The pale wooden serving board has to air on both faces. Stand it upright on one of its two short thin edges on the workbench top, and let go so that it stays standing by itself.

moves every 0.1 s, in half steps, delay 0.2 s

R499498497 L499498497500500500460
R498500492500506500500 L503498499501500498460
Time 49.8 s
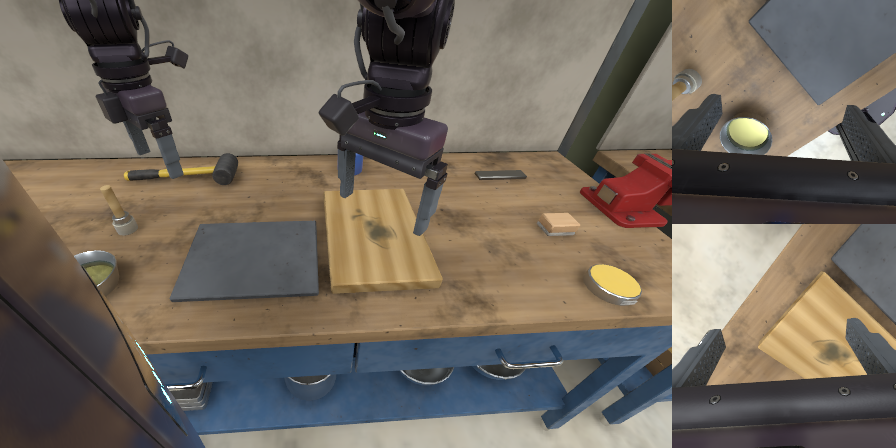C540 R518564334500600500424500565110e531453266 L425568371500600500576500435110e367476331

R496500486501514503500 L505498503502500497460e506492501
R492502477501526507500 L511498509501500494500e507494504
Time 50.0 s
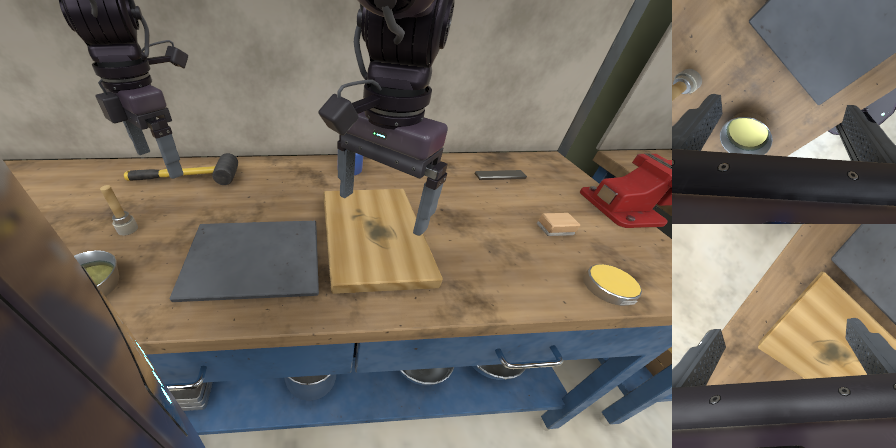C540 R517564334500600500426500567110e531453266 L425568372501600500576500435110e367476331

R491506467499538511500 L516498516500500491460
R493508464498546515500 L526498524502500488460
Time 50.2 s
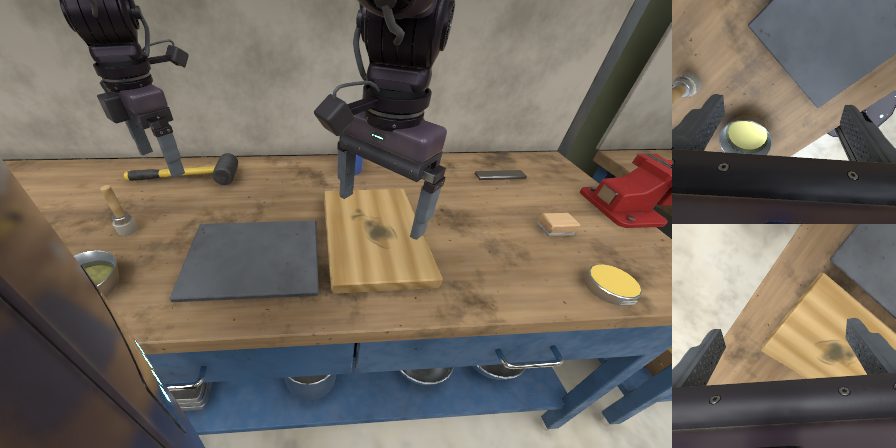C540 R517564333499600500430499571110e532453266 L426568372502600500576499435099e367475331

R495510465496550519500 L531500531504500484460
R496510466494550522500 L537502537505500482460
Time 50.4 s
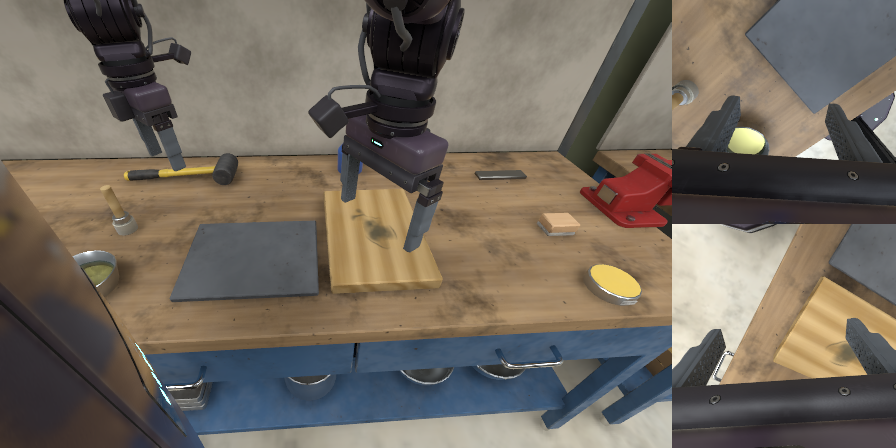C540 R516566328492600500446496584110e540455262 L429568376507600501575495435063e367476332

R499512469493548524500 L539502541506498481460
R502512471495548525500 L542504543506498481466
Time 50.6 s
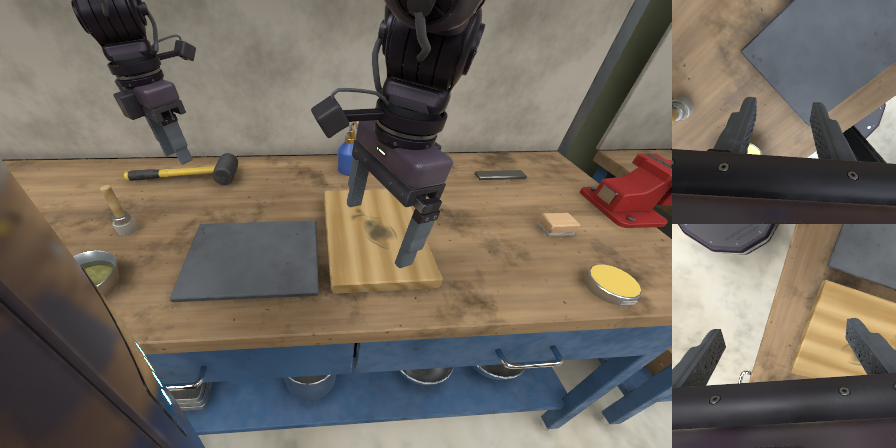C540 R515567325484599500464494593110e547457259 L433569380514599503575491434034e367479333

R506512473494548527500 L543506541506498481500
R508512474493546528500 L544510539506498481500
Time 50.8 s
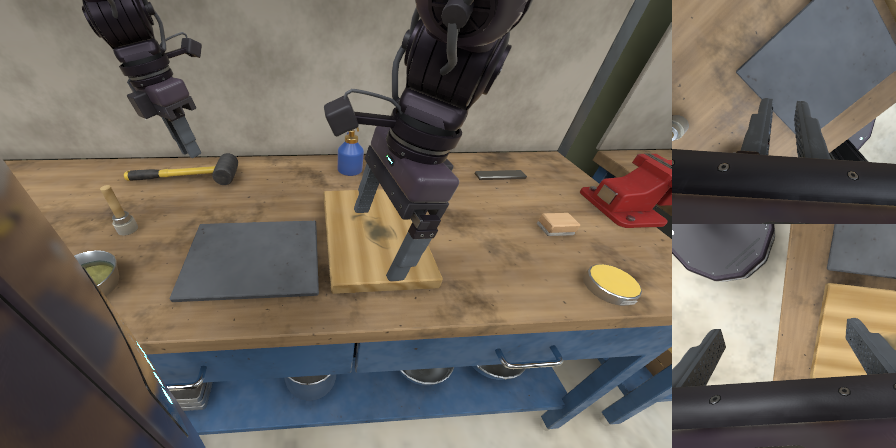C540 R515568322477597501477494597110e551459258 L436569384519598505575488435012e367481334

R508514477492544530500e570558455 L544512539507498483500
R514516480494544531500e570570450 L543514538507496483500
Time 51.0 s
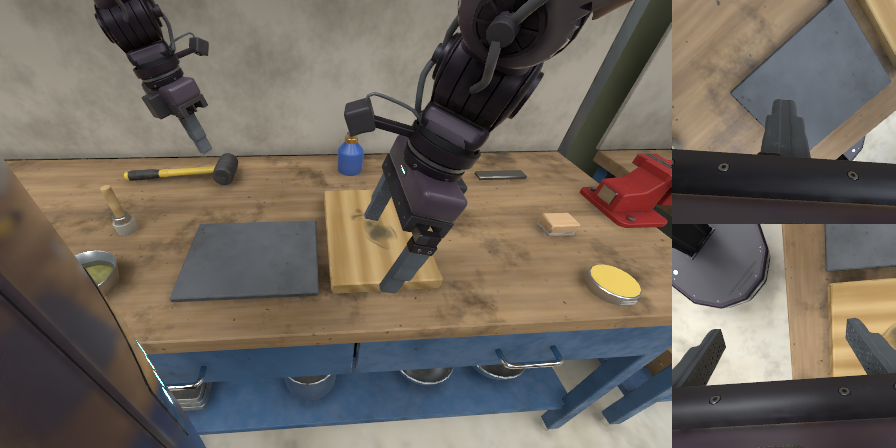C540 R516569320468595504496495600110e559463253 L441570389526596507574484435000e367484336

R515516481493544533500 L543516538506496485500
R516516484493542533500 L544516536508496486500
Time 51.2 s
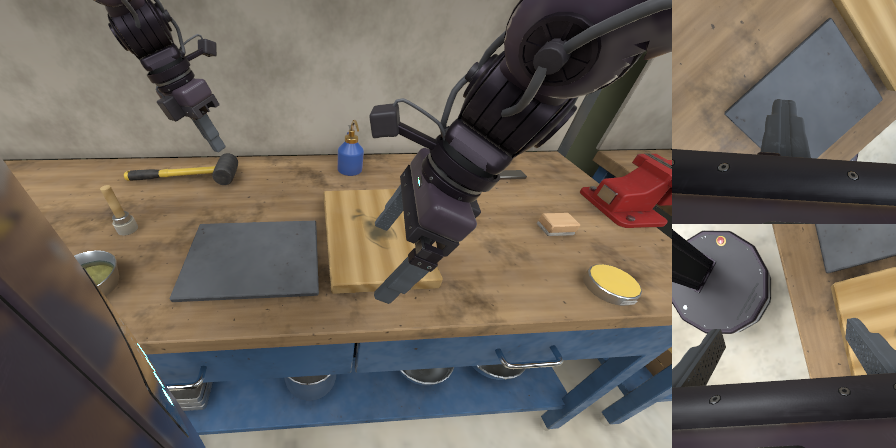C540 R518572317456589509518499598110e570473245 L447572395534594510574480436000e367491340

R515518486493542533500e545576441 L543518534508496486500
R517518487494542535500e539582435 L543520534507496488500
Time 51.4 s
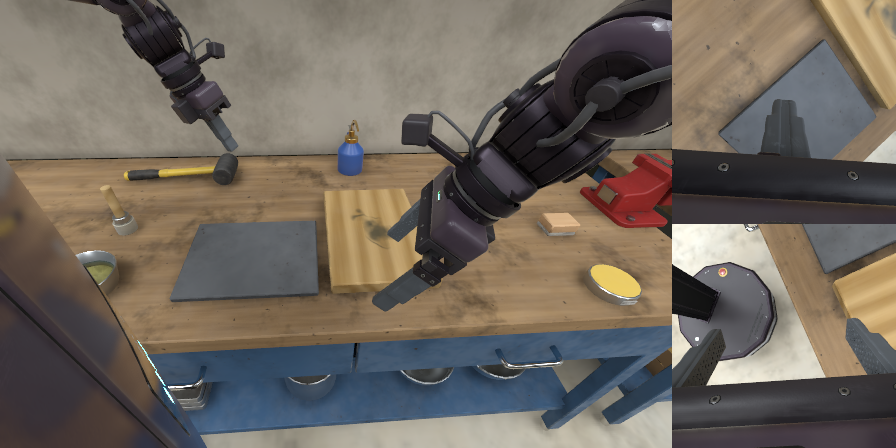C540 R519573316449585513530504595110e573476242 L451574398537592512574478436000e368494342

R520518486494540535500 L542522531506496490500
R520520489494538535500 L541524528508496491500
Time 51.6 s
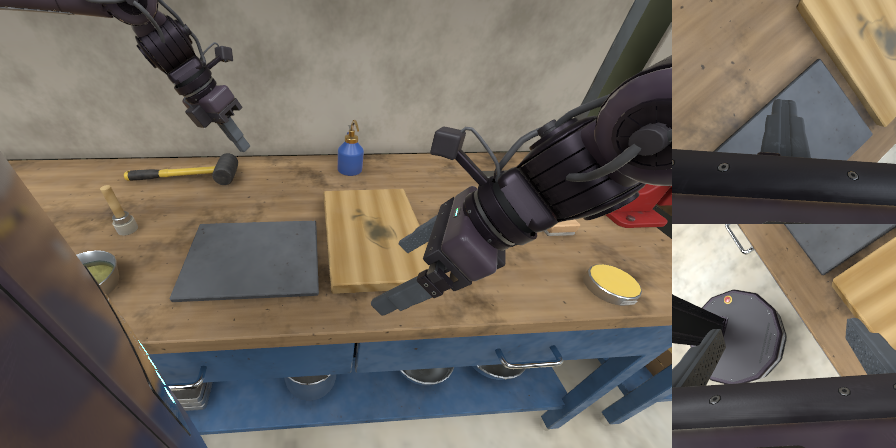C540 R521575315441578519544511589110e578484235 L456576402542590515573476436000e369501344

R519520490493540537500 L543522529508494491500
R522522490494540538500 L543524529507494492500
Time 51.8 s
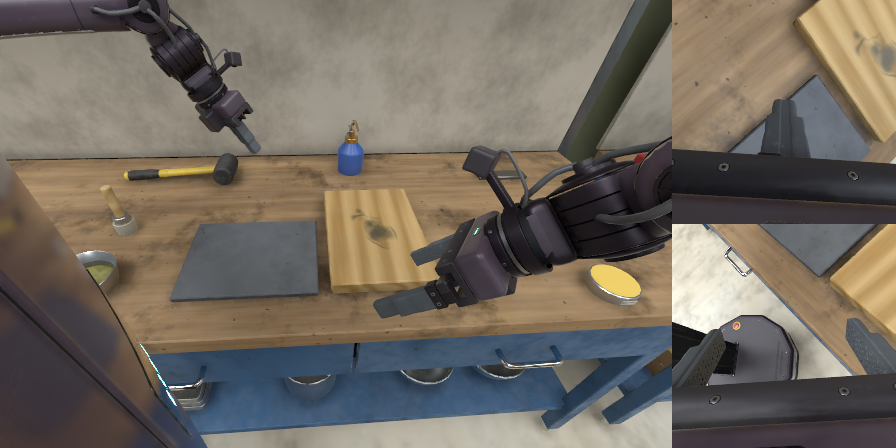C540 R524578314433568529557523579110e582495224 L462580407546587518573475437000e372517347

R524524491494538538500 L542526526506496494500
R523526492494538538500 L542526526504496493500
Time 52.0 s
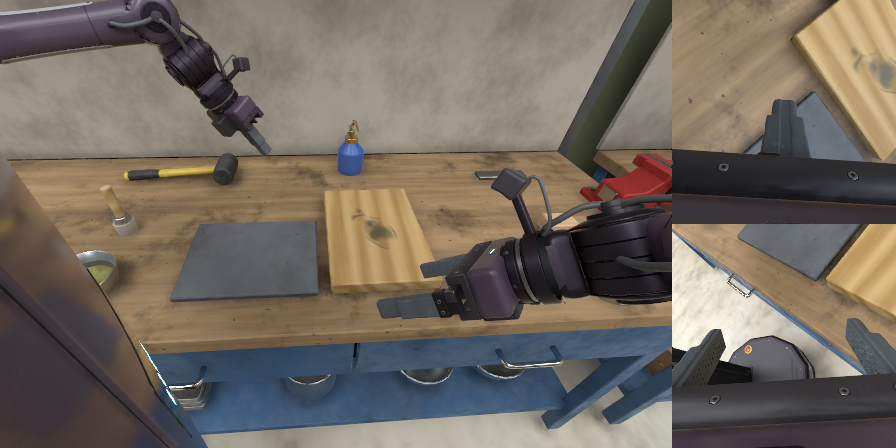C540 R525580313429561535563531571110e583499221 L465582410547586520574474438000e374521348

R522528494494538538500 L542528526504494493500
R523528492493536540500 L542528526506494494500
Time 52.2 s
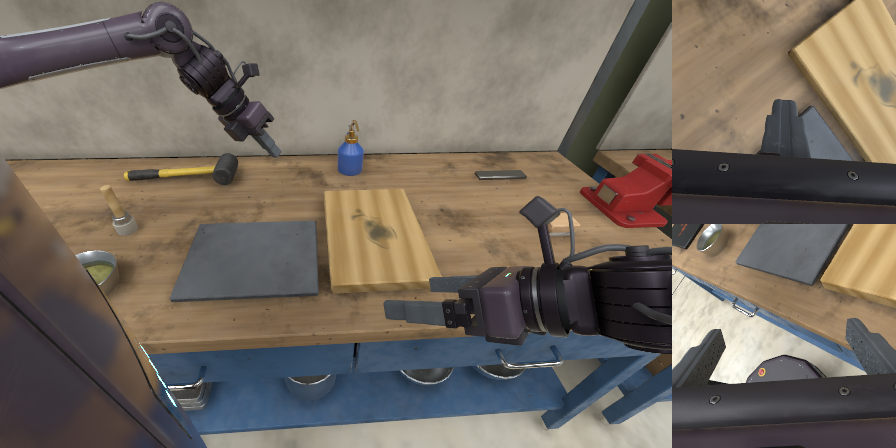C540 R528584313427550547568545558110e583508212 L471586414550584523574473439000e380530350

R523530492495536541500 L542528526505494496500
R523534492496538539500 L541530526504494498500
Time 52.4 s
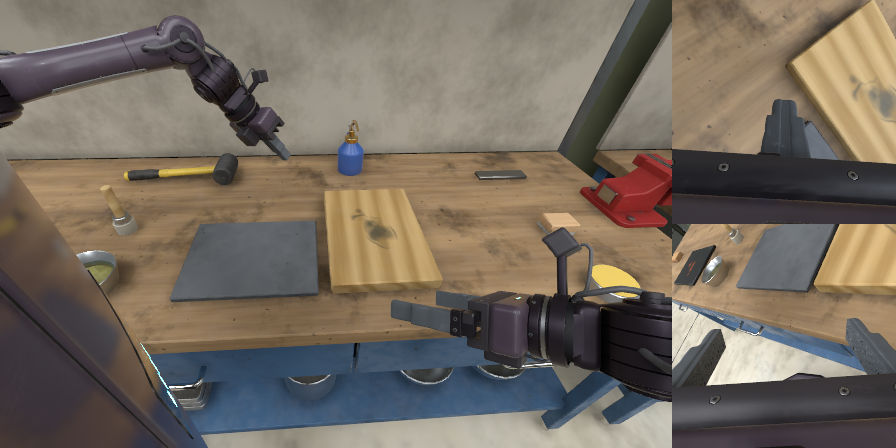C540 R531587312427540556567557547110e583513208 L476589417551582525575472440000e384535351

R523536492493538540500 L542528524505496496500
R522538494495536541500 L540530523504496498500
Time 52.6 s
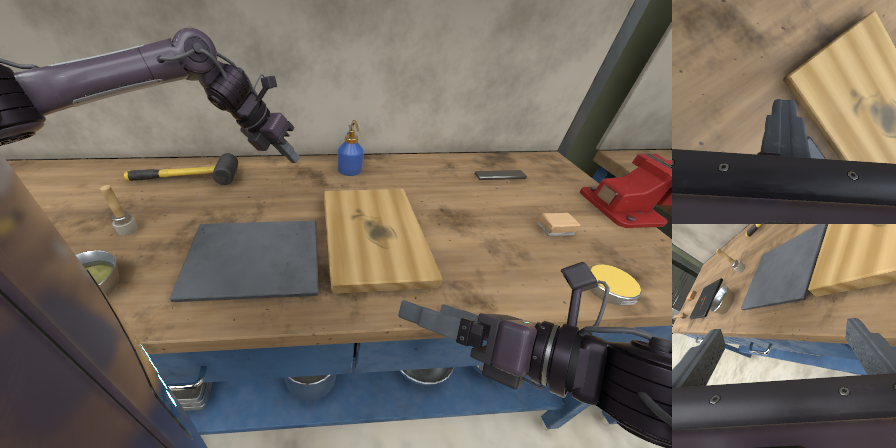C540 R533590312429532563565566539110e582516206 L480592420551582527576472441000e387537352

R522540494495536541500 L539530525501494498500
R520544493495536541500 L541530526501494498500
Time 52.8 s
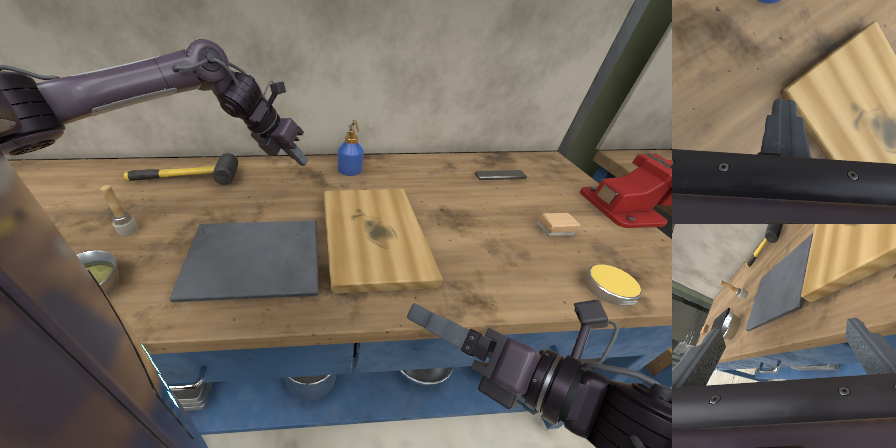C540 R535594311434524572558576528110e581521203 L484595423552581528576472442000e391540353

R518548492495536541500 L542530524501496498500
R517552491495536541500 L539528520501496498500
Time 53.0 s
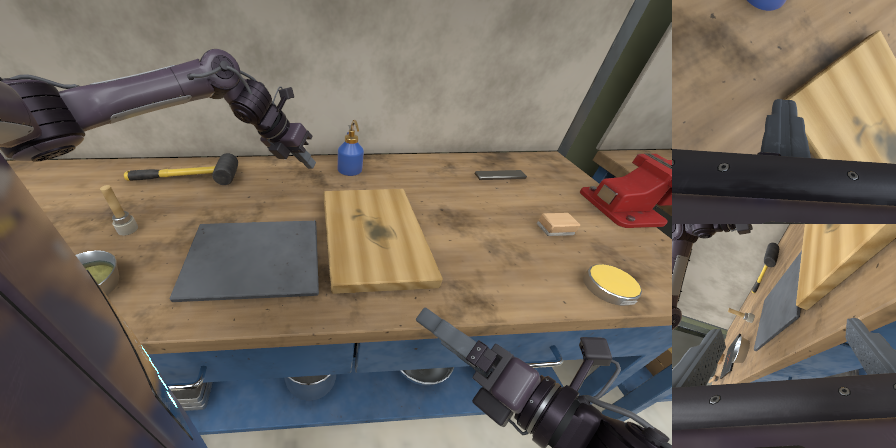C540 R538598311442516580549585519110e579527201 L489599426552580530577471443000e396543354

R515554490494536543500 L535526520
R512556491495534541500 L528522516500496500500
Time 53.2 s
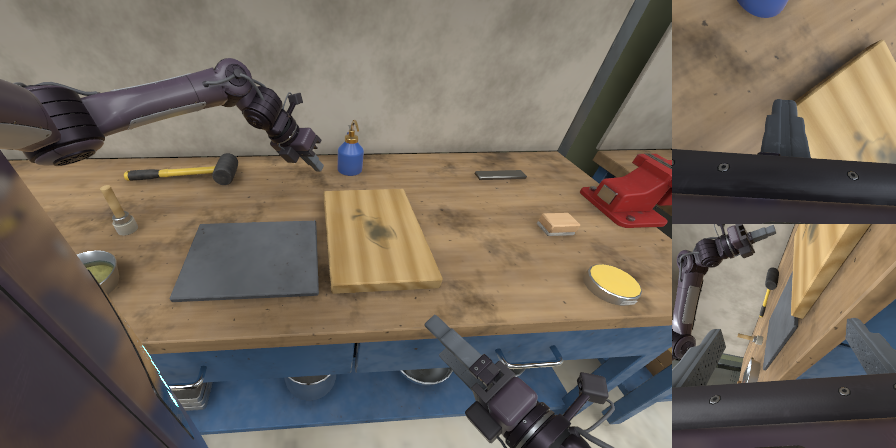C540 R540604310451509587537592511110e577534201 L493603429552580530578471444000e402545355

R509558492496532539500 L523516513
R505550491497526533500e462558510 L516512509
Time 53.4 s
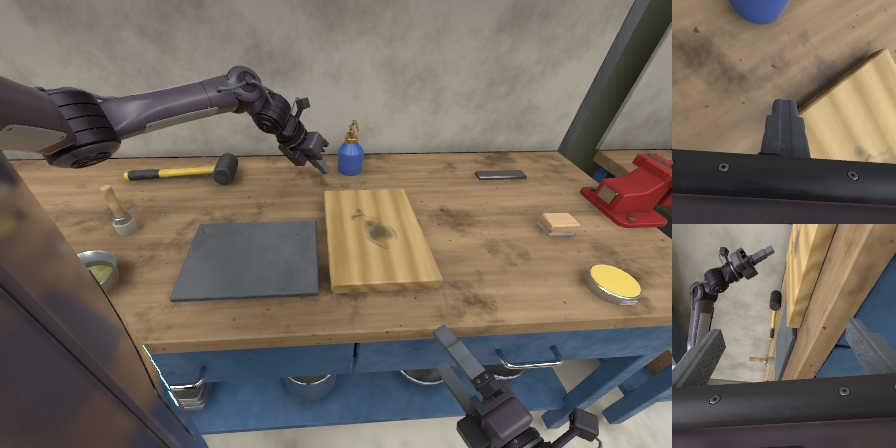C540 R542610309462504592522597505110e573541200 L497606431551580531578471445000e407547355

R501536494498520524500 L510506506
R500522496498512512500 L506502501
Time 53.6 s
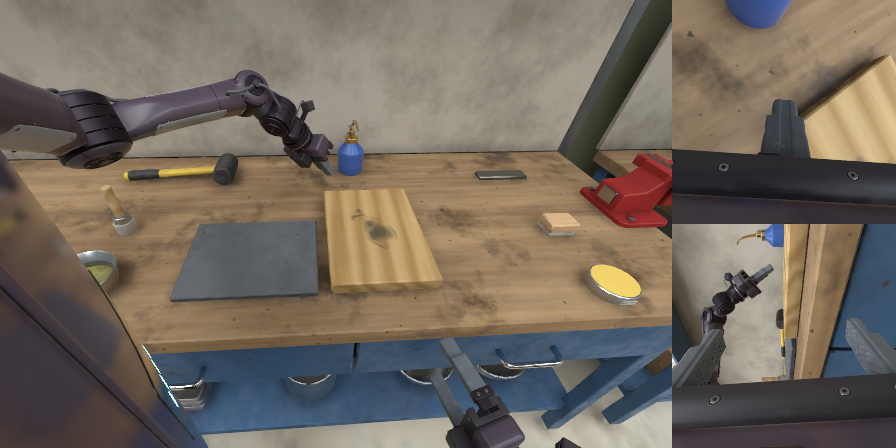C540 R543618308473501596506600501110e567551201 L500608433551580531579471446000e413547356

hold
R500500500 L498498499
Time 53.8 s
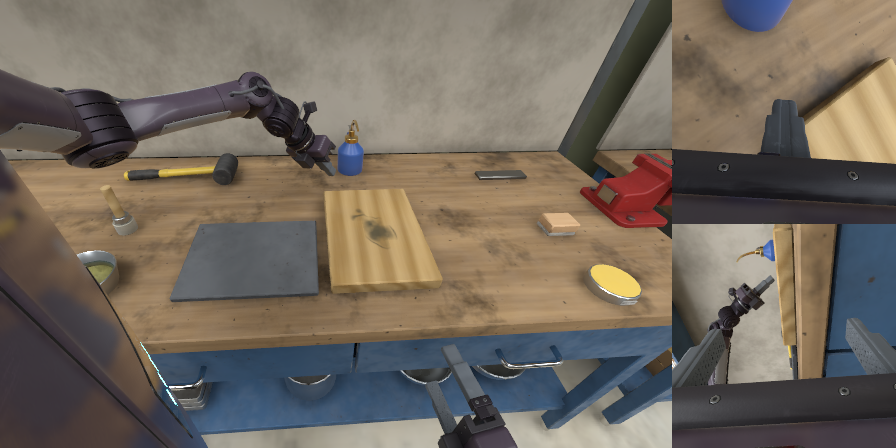C540 R543621307478500598500600500110e565554201 L501609433551580531579471446000e414547356

L498498499
hold
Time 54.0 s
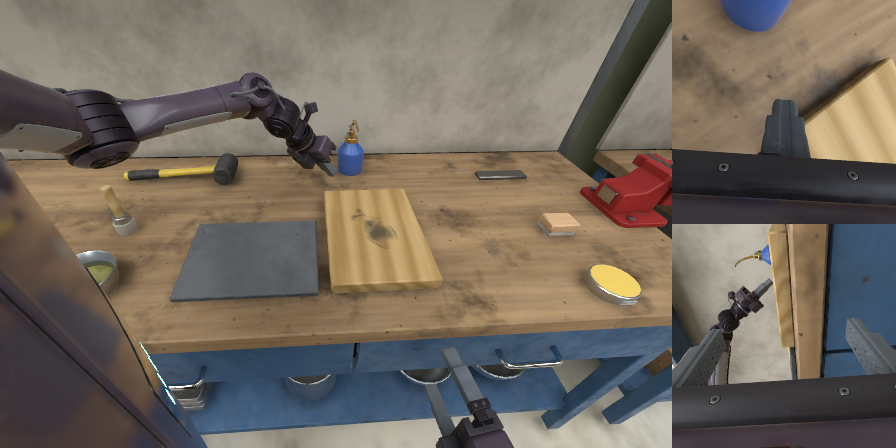C540 R543621307479500598500600500110e564554201 L501609433551580531579471446000e414547356

hold
hold
R499498497 L498496496
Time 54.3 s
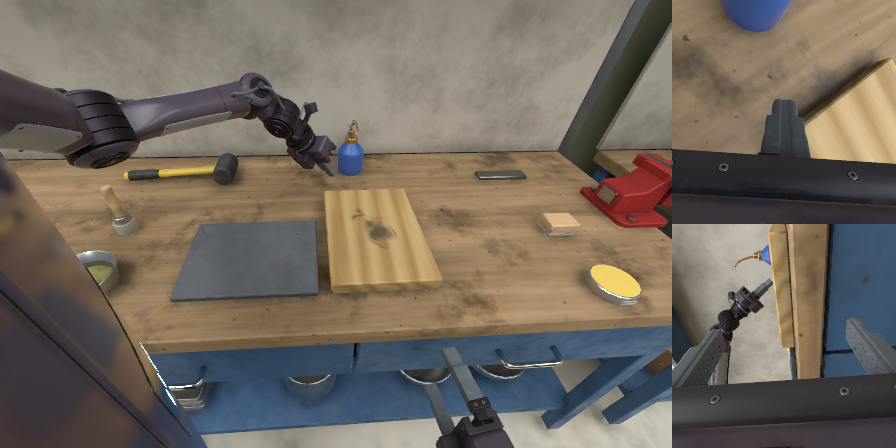C540 R543621307479500598500600500110e565554201 L501609433551580531579471446000e414547356

hold
L498496496
R498498499
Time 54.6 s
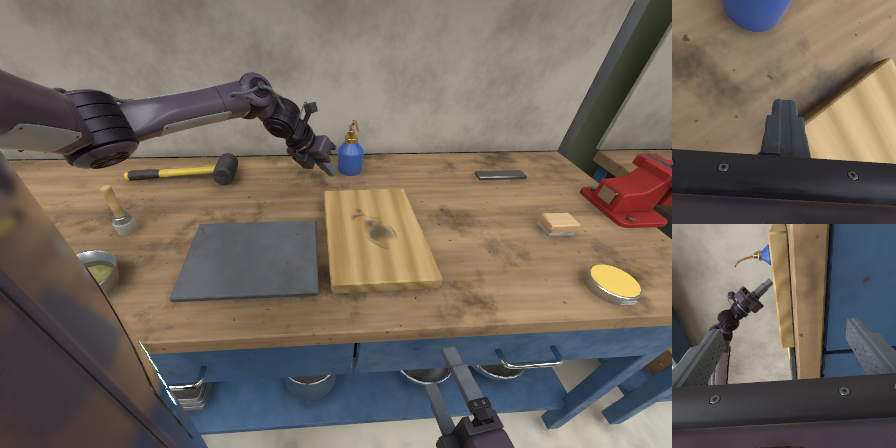C540 R543621307479500598500600500110e565554201 L501608433551580531579471446000e414547356

hold
R498498499502500501466 L499500497
L499508497
